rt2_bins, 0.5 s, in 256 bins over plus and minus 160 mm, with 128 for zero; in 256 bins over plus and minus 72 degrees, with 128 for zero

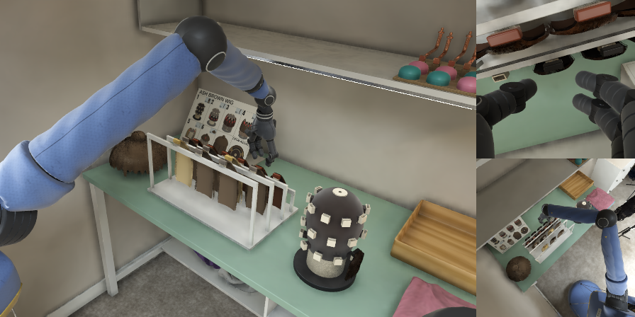R 793 -770 180, 15 -4 -99, 77 64 9, 44, tips 0 -34 177, 15 32 178, -15 32 178. Base. Camera -482 -799 850, 88 9 -47, 12 -99 5

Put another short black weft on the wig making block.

0 128 128 101 128 128 128 191 128 132 127 128 126 127 128 126 127 128 128 128
